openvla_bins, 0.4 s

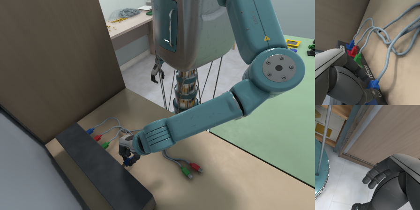R 18 -199 1223, 36 56 75, -82 57 -3, 43, tips 15 18 124, 21 76 125, 4 76 125. L -101 192 538, -19 86 48, 75 44 -49, 2, tips 15 -36 124, 16 -61 125, 6 -45 63. Base. Camera 1339, -10 -70 -70

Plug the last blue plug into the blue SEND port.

128 128 128 128 128 128 113 128 128 128 128 128 128 128 128 128 126 131 126 128 128 128 0 128 128 128 128 128 128 128 128 128 128 128 128
